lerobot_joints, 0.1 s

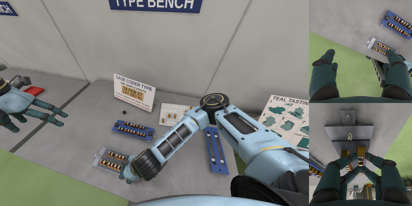R joints 74 14 -113 126 -143 62 152, 246 97 60, 16 45 -88, -91 41 4, 10, tips 19 -12 130, 19 15 131, -19 7 130, -19 -4 130. L joints 122 80 -100 117 -75 106 -51, 383 341 316, 0 0 -100, 0 -100 0, 112, tips 19 66 131, 19 -66 131, -19 -66 131, -19 66 131. Torso joints 781. Base. Camera 131 -11 620, 66 -11 -74, -17 -99 0
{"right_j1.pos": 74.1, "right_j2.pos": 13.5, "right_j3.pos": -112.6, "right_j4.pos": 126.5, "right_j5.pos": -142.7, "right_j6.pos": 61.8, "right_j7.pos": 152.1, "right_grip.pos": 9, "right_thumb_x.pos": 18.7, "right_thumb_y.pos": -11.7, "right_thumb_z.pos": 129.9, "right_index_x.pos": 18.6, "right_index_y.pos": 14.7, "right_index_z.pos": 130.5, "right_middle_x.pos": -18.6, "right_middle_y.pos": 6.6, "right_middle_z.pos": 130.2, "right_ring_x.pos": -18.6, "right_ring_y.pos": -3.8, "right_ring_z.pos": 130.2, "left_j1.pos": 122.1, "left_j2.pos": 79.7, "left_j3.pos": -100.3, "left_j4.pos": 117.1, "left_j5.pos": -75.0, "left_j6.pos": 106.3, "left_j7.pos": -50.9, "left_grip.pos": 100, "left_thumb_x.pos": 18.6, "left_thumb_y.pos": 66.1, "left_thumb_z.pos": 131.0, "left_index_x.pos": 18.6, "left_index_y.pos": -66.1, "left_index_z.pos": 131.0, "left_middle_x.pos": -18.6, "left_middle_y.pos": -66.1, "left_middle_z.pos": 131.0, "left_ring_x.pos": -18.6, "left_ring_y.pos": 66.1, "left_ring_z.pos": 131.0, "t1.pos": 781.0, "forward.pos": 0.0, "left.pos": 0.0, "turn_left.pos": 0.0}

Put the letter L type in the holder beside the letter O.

{"right_j1.pos": 73.6, "right_j2.pos": 13.2, "right_j3.pos": -113.9, "right_j4.pos": 125.4, "right_j5.pos": -143.9, "right_j6.pos": 60.6, "right_j7.pos": 152.6, "right_grip.pos": 0, "right_thumb_x.pos": 18.7, "right_thumb_y.pos": 0.3, "right_thumb_z.pos": 124.6, "right_index_x.pos": 18.6, "right_index_y.pos": -6.3, "right_index_z.pos": 120.9, "right_middle_x.pos": -18.6, "right_middle_y.pos": -13.7, "right_middle_z.pos": 118.7, "right_ring_x.pos": -18.6, "right_ring_y.pos": 16.0, "right_ring_z.pos": 118.8, "left_j1.pos": 122.1, "left_j2.pos": 79.7, "left_j3.pos": -100.3, "left_j4.pos": 117.1, "left_j5.pos": -75.0, "left_j6.pos": 106.3, "left_j7.pos": -51.0, "left_grip.pos": 100, "left_thumb_x.pos": 18.6, "left_thumb_y.pos": 66.1, "left_thumb_z.pos": 131.0, "left_index_x.pos": 18.6, "left_index_y.pos": -66.1, "left_index_z.pos": 131.0, "left_middle_x.pos": -18.6, "left_middle_y.pos": -66.1, "left_middle_z.pos": 131.0, "left_ring_x.pos": -18.6, "left_ring_y.pos": 66.1, "left_ring_z.pos": 131.0, "t1.pos": 781.2, "forward.pos": 0.0, "left.pos": 0.0, "turn_left.pos": 0.0}
